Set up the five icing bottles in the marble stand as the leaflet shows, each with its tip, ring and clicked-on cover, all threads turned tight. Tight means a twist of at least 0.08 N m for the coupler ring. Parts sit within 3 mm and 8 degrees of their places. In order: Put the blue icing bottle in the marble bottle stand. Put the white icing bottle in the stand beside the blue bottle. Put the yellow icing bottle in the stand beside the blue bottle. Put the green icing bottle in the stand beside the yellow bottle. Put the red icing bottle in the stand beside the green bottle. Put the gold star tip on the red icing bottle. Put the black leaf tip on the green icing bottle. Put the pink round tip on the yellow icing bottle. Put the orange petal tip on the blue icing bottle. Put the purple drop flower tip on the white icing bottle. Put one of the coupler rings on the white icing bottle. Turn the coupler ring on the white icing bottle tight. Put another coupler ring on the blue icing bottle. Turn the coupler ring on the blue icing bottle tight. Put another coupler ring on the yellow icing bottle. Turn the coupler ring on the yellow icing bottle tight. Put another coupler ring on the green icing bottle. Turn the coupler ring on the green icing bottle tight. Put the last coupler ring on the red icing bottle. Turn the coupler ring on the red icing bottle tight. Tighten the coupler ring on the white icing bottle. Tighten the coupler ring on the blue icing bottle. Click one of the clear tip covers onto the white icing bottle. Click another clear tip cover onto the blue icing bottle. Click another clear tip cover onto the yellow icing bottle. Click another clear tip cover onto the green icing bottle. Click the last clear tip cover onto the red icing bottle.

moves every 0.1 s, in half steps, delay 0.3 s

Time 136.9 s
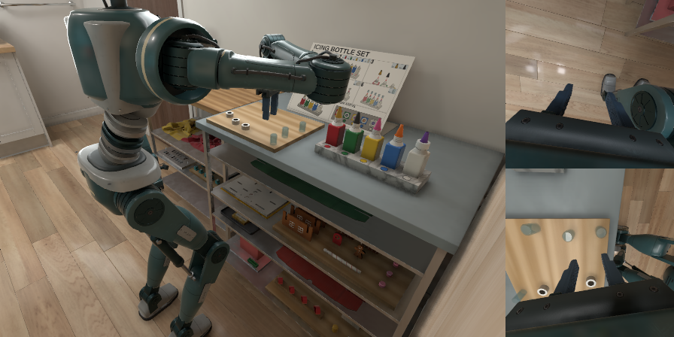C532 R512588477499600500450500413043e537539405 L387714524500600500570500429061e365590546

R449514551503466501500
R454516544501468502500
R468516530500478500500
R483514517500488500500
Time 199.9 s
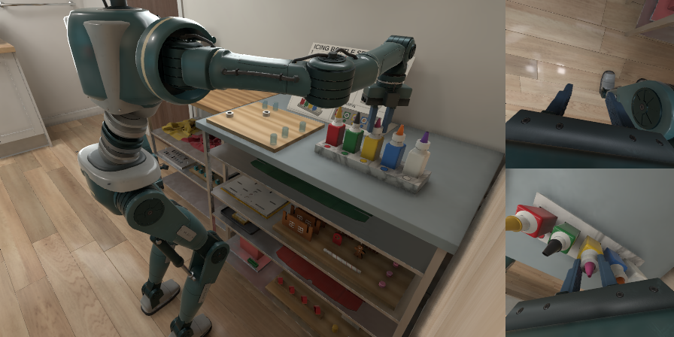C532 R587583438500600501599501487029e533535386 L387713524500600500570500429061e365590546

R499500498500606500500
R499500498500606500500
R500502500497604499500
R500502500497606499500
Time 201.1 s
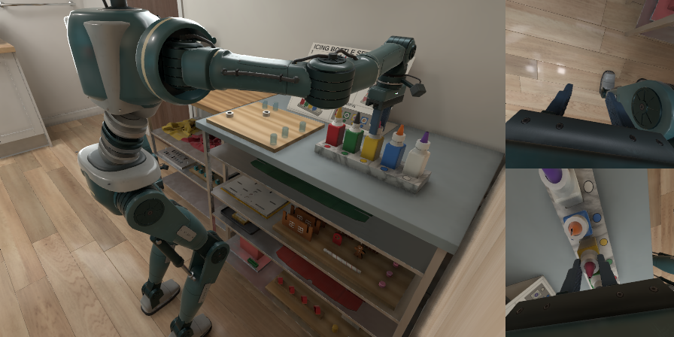C532 R587583438499600500416500446029e533535386 L387713524500600500570500429061e365590546

R500500500500580500500
R500500500500554500510
R500500500500528500506
hold
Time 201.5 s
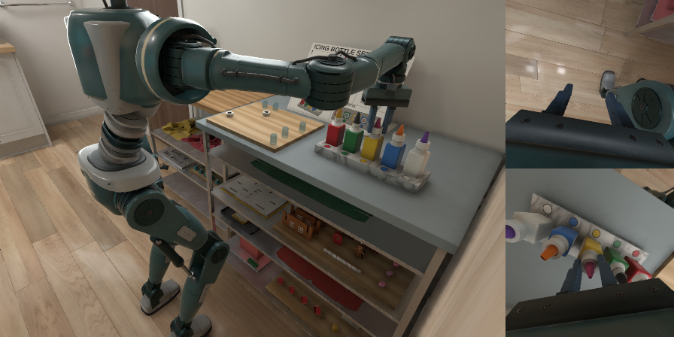C532 R587583438500600501402500520029e533536386 L387713524500600500570500429061e365590546

hold
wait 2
R500500500500462500500
R500500500500422500500
R500500500500408500500
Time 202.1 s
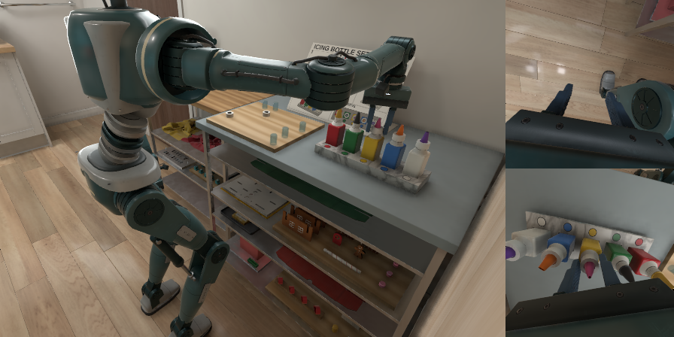C532 R587583438500600501407499537035e533536386 L387713524500600500570500429061e365590546

R500500500500408500500e502492499
R500500500500408500500
R500500500501406502500
R500500500501406502500
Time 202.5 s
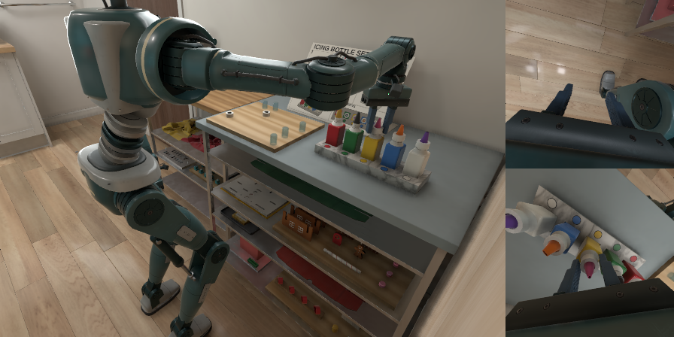C532 R587583438500600501400500491035e533536386 L387713524500600500570500429061e365590546

R500500500500408500500
R500500500500408500500
R500500500500412500500
R500500500500432500500
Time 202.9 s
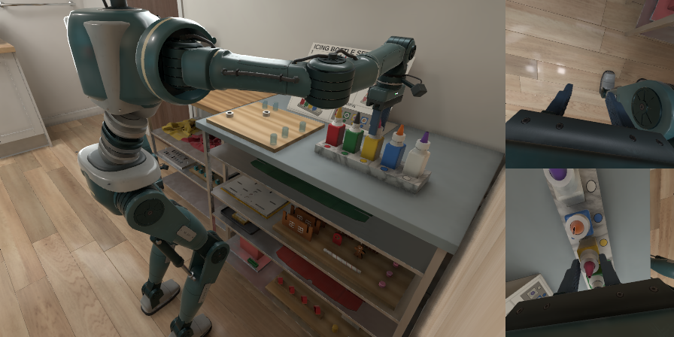C532 R587583438499600501431500428035e533535386 L387714524500600500570500429061e365590546

R500500500500454500500
R500500500500476500500
hold
hold
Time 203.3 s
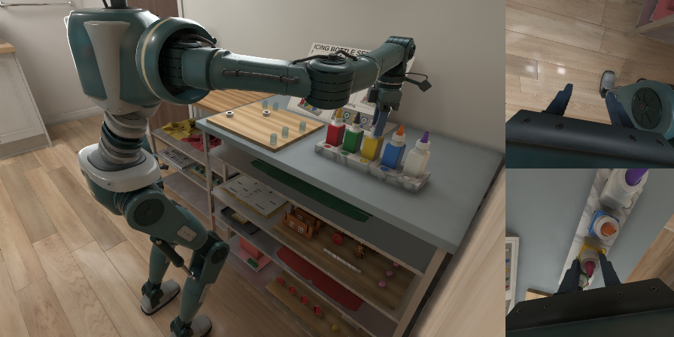C532 R587583438499600500487500401035e533535386 L387713524500600500570500429061e365590546

R500500500500500500496
hold
R500500500500500500496
hold
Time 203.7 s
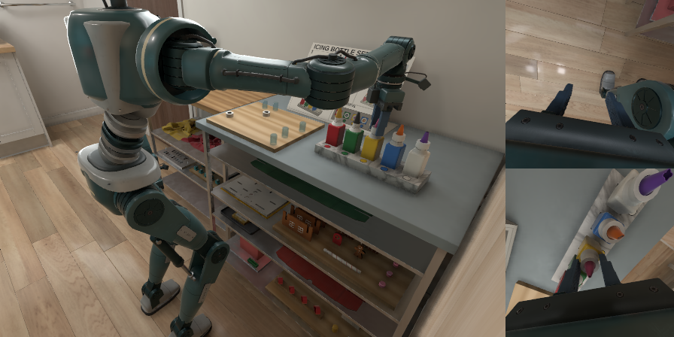C532 R587583438500600500497500400035e533535386 L387713524500600500570500429061e365590546

R500500500500508500500
R500500500500540500500
R500500500500574500500
R500500500500590500500
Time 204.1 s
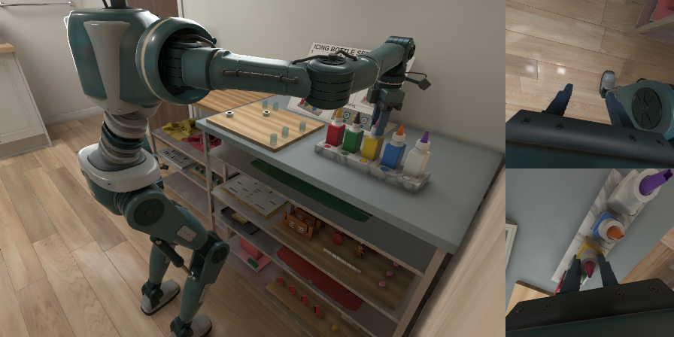C532 R587583438500600500497500400030e533535386 L387713524500600500570500429061e365590546

R500500500499594498500e501492497
R500500500499592498500
R499500498500592500500
R499500498500592500500
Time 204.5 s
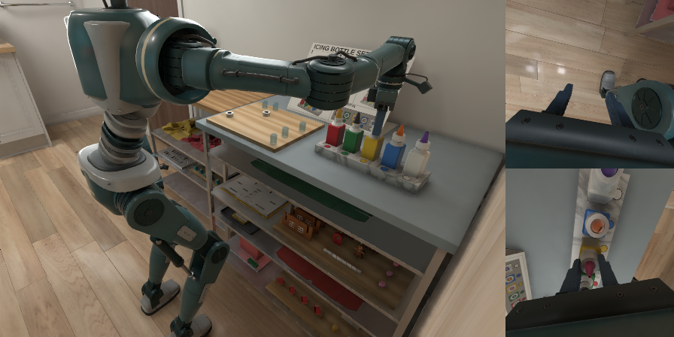C532 R587583438499600500452500412030e533536387 L387714524500600500570500429061e365590546

R500500500498594501500
R500500500498592501500
R499500498498590501500
R499500498500570500500
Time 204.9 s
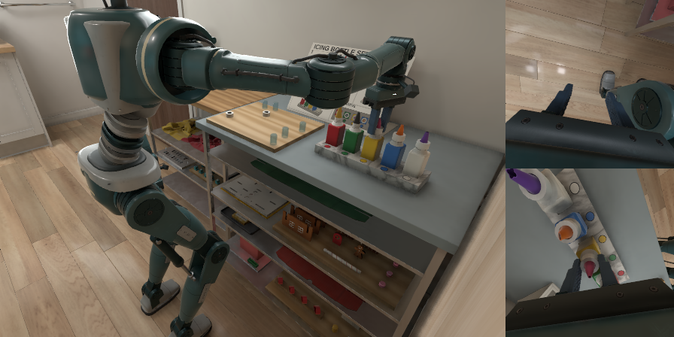C532 R587583438500600501406500465030e533535386 L387714524500600500570500429061e365590546

R500500500500546500510
R500500500498524501507
hold
R500500500500500500500
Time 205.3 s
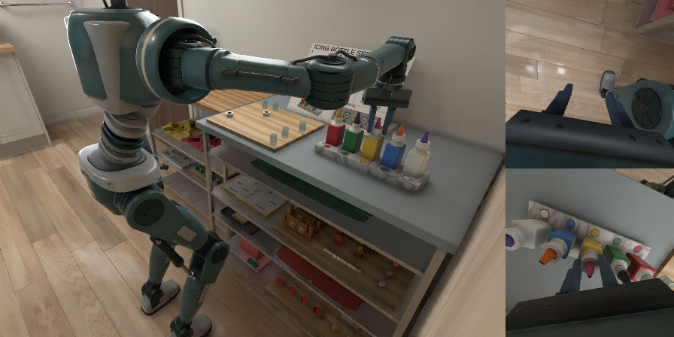C532 R587583438500600501404499527030e533536386 L387714524500600500570500429061e365590546

hold
hold
R498500501500466500500
R500500500500432500497
R500500500500422500500
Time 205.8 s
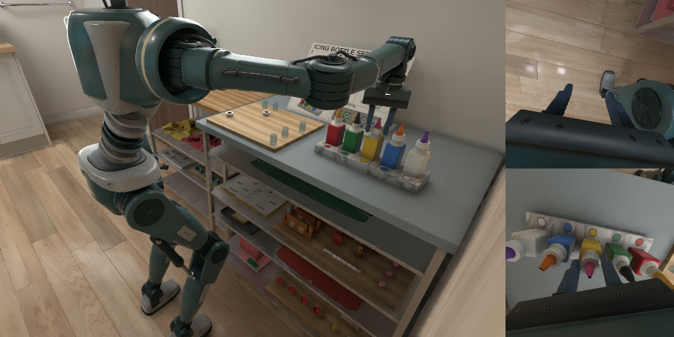C532 R587583438499600500407499537037e533536386 L387713524500600500570500429061e365590546

R500500500500422500500
R500498500501422502500
R500498500501424502500
R501500502502442499500
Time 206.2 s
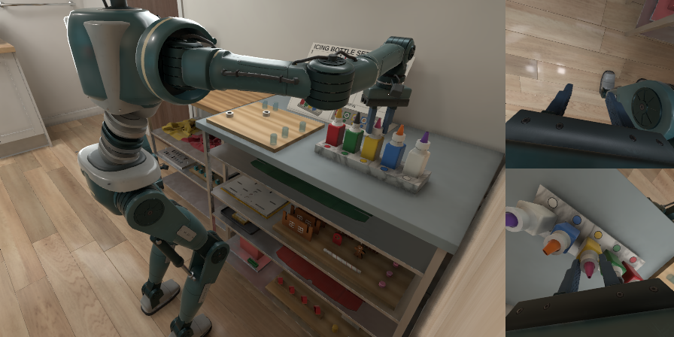C532 R587583438500600500400500490034e533536386 L387713524500600500570500429061e365590546

R500500500502460499500
R500500500500480500500
hold
hold
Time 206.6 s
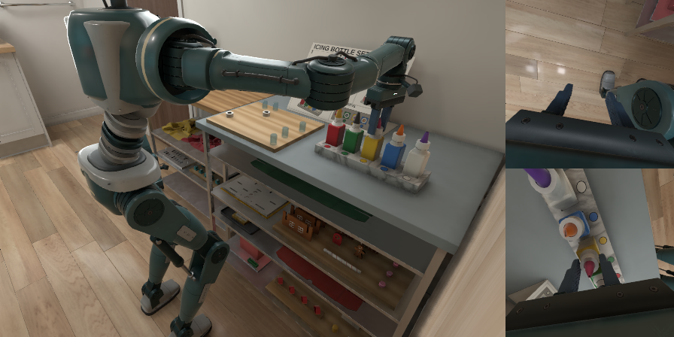C532 R587583438500600501419500441034e533536386 L387714524500600500570500429061e365590546

R500500500500500500496
hold
hold
R500500500500502500496
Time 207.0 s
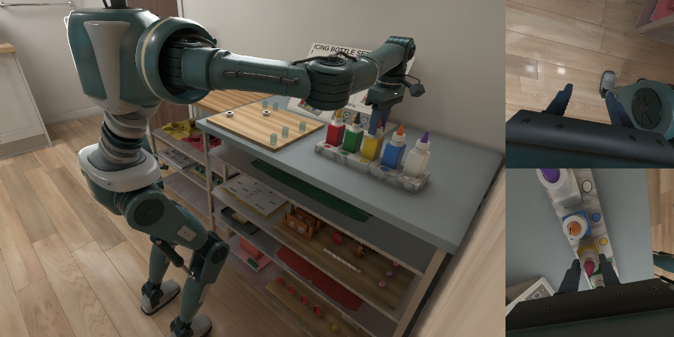C532 R587583438500600500421500439034e533536386 L387714524500600500570500429061e365590546

hold
R500500500500500500500
R500500500500504500500
R500500500500534500500e501490497
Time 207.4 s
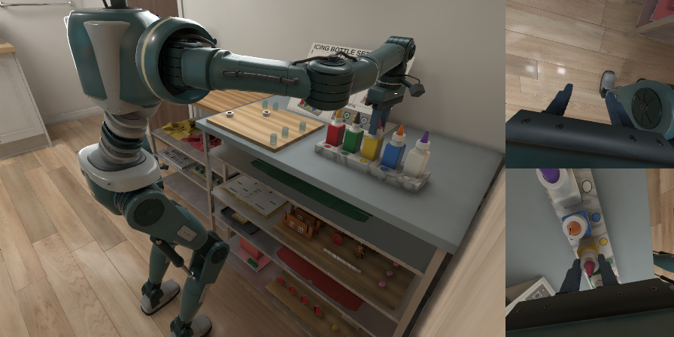C532 R587583438500600500420500440031e533536386 L387713524500600500570500429061e365590546

R500500500500564500500
R499500498500576500500
R499500498500578500500
R499500498497580499500
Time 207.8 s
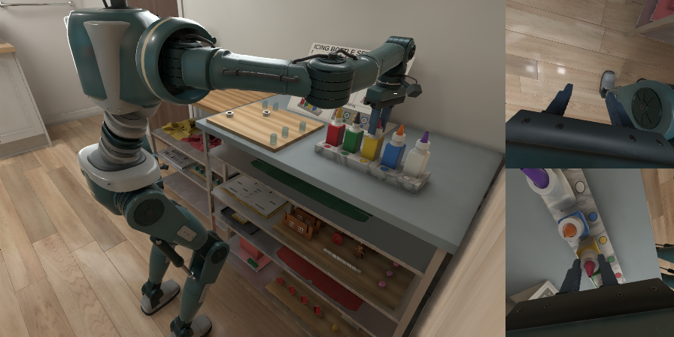C532 R587583438499600500411500454031e533535386 L387714524500600500570500429061e365590546

R499500498498576501500
R500500500500560500500
R500500500500540500508
R498500501500520500500
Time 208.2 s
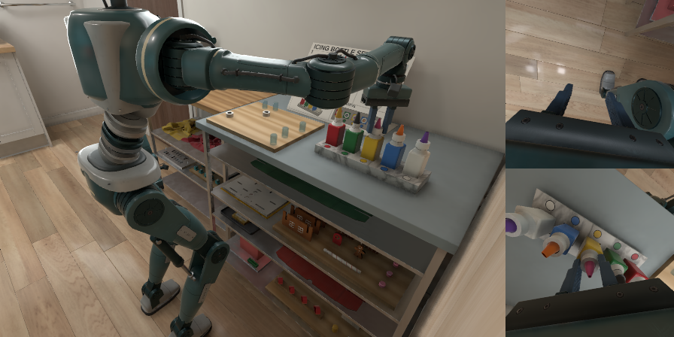C532 R587583438500600500401500512030e533535386 L387713524500600500570500429061e365590546

hold
R500500500
hold
hold
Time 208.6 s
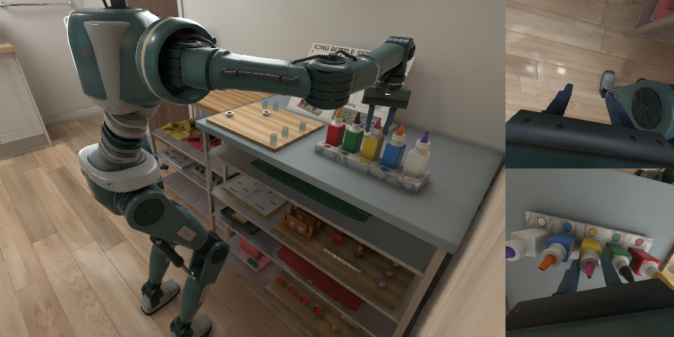C532 R587583438500600500407500537037e533535386 L387714524500600500570500429061e365590546

hold
R500484500
R500466500
R498450505500492500500
R493444512498482501500
R480448527500476500500
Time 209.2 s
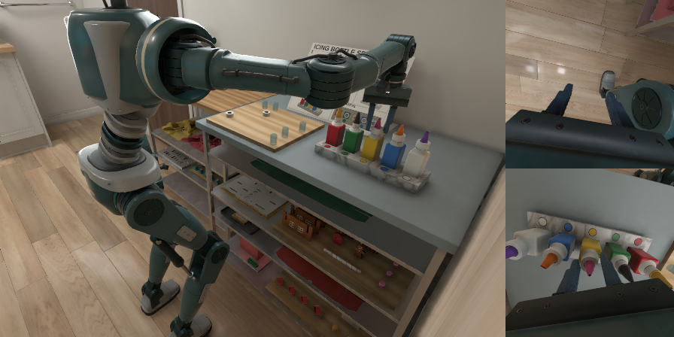C532 R587581438500600501407500537037e533535386 L387713524500600500570500429061e365590546

R467462542500472500500
R455480554500468500500
R449494561500464500503
R448504564501464502500
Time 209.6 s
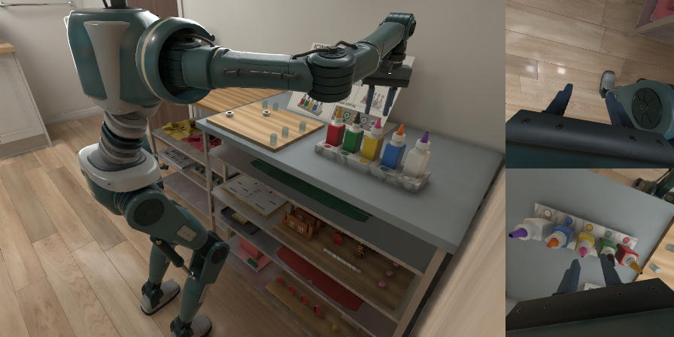C532 R583569443500600500402500520037e534532389 L387713524500600500570500429061e365590546

R448510564501464502500
R448514564500464500500
R448518564500464500500e506502528
R448520564501464502500e507500534
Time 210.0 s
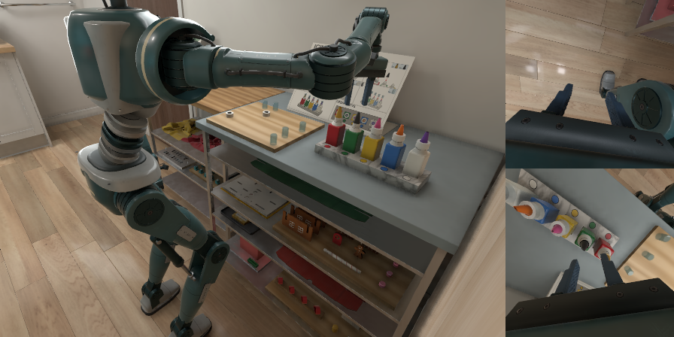C532 R573569455500600500400500496040e535532392 L387714524500600500570500429061e365590546

R449520561501466502500
R449522561500466500500
R450522563500464500500
R450522563501464502500
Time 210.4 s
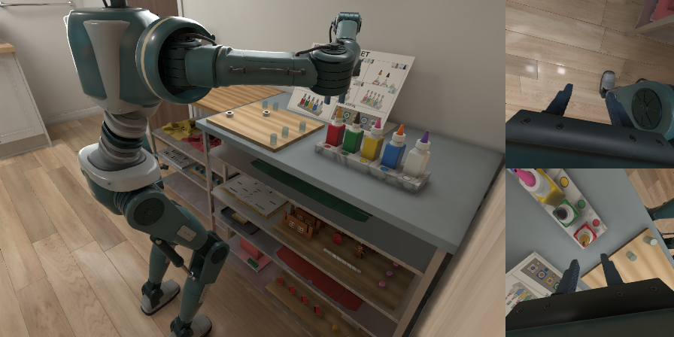C532 R561573470500600500405500469040e537533399 L387714524500600500570500429061e365590546

R451520560501464502500
R450520563502464499500
R450522563502466499500
R449522561500466500500
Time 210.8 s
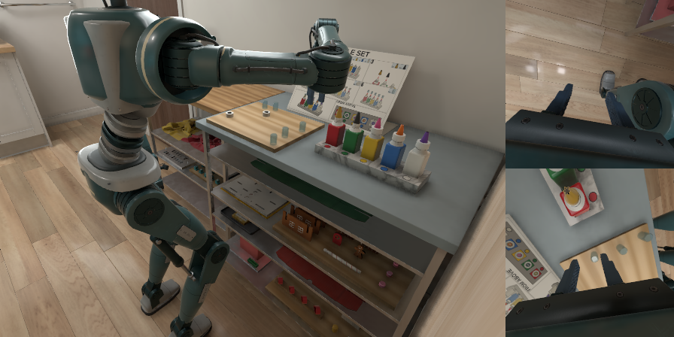C532 R550577483499600500417499444040e538535409 L387714524500600500570500429061e365590546

R450522563500464500500
R450520563500464500500
R447520562501464502500
R447520562503464501500e486504560
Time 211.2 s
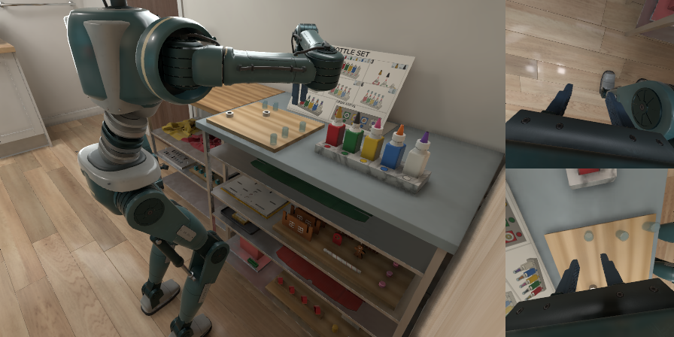C532 R539582497500600500435500424040e538537421 L387713524500600500570500429061e365590546

R450522563502466499500e482504561
R450520563500464500500e478504566
R451520560500464500500
R456522556502468499500
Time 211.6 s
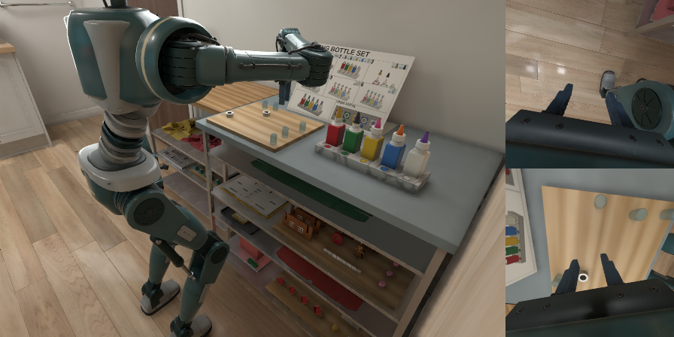C532 R527587512499600500459500409040e535539435 L387713524500600500570500429061e365590546

R460522547502474499500
R473518532500482500500
R484516518500490500500
R494510507
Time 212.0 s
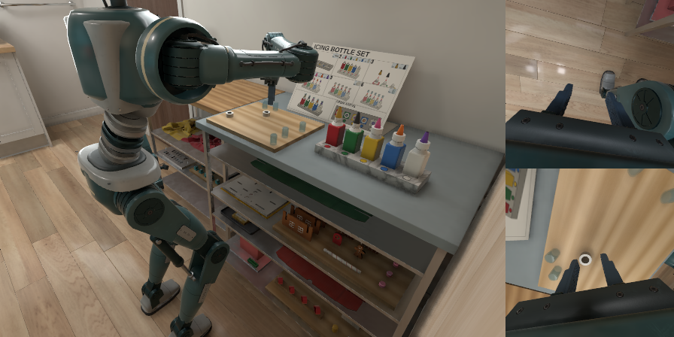C532 R517592525500600500483500401040e530540449 L387714524500600500570500429061e365590546

hold
hold
hold
hold
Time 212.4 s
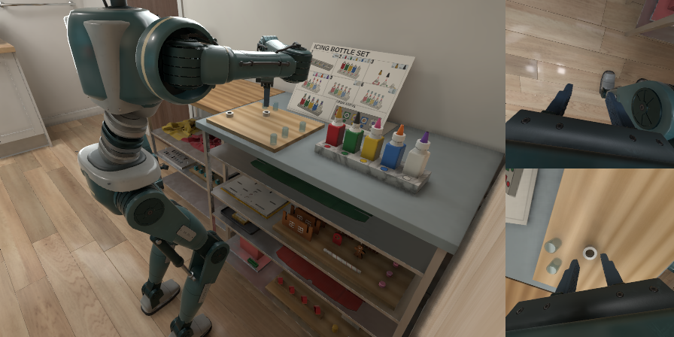C532 R514594528500600500490500400040e527541454 L387713524500600500570500429061e365590546

R500512500
R502528499
R500540500
R499546498501498502500
R499538498
R500526500
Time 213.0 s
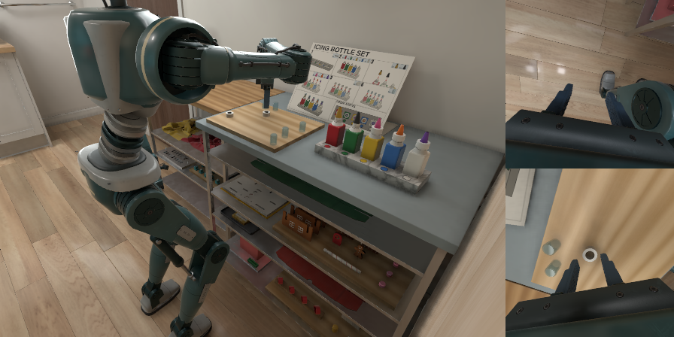C532 R514597528500600500490500401040e526543454 L387714524500600500570500429061e365590546

hold
hold
R500500500500500500483
hold
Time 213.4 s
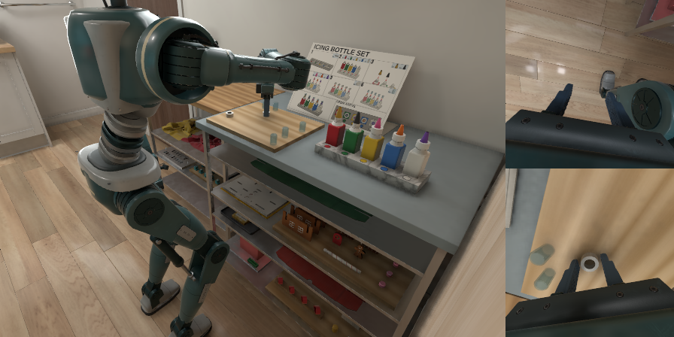C532 R514605528499600500491500400040e526547454 L387713524500600500570500429061e365590546

hold
hold
hold
hold
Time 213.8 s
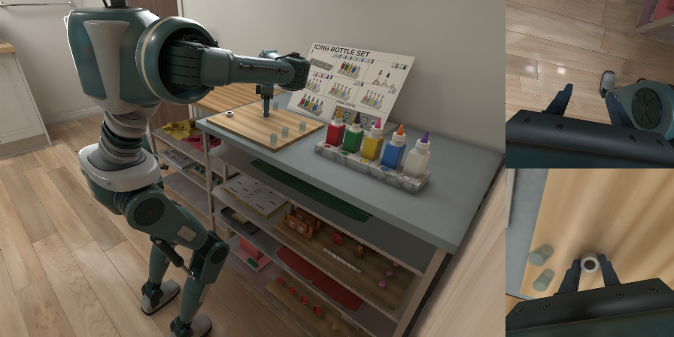C532 R514606528499600500491500400031e526547454 L387714524500600500570500429061e365590546

R500482500
R502464499
R510456489500490500504
R519458475500478500500
R531464461500468500500
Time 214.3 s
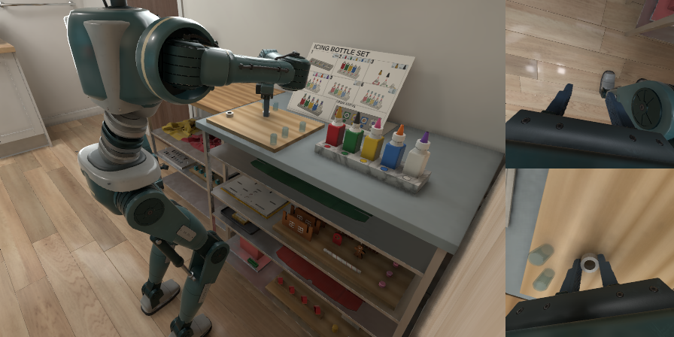C532 R514603528499600500491500400030e526545454 L387714524500600500570500429061e365590546

R537470452500464500500
R542474447500464500500
R543476447500462500500
R543476445500462500500
